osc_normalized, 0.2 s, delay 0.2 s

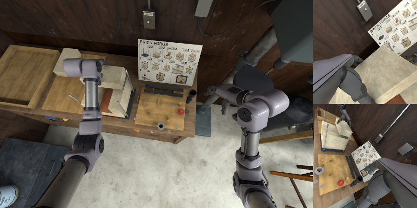R 449 -270 361, 0 0 -100, 86 50 0, 96, tips 15 -12 123, 26 104 125, 5 107 125, -16 106 122, -40 102 103. L 652 304 277, -2 5 -100, -99 15 3, 96, tips 15 10 123, 27 -116 118, 5 -115 122, -17 -115 118, -41 -106 101. Base. Head 0 68. Camera 216 0 934, 37 0 -93, 0 -100 0

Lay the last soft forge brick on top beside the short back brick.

[0.000, 0.000, 0.000, 0.000, 0.000, 0.000, -1.00, 0.000, 0.000, 0.000, 0.000, 0.000, 0.000, 0.000, 0.000, 0.000, 0.000, 0.000, 0.000, 0.000, 0.000, 0.000, -0.002, 0.004, -0.027, 0.024, -0.008, -0.014, -0.98, 0.000, 0.000, 0.000, 0.000, 0.000, 0.000, 0.000, 0.000, -0.006, 0.000, 0.000, 0.000, 0.000, 0.000, 0.000, 0.000, 0.000, 0.000, 0.000, 0.000]
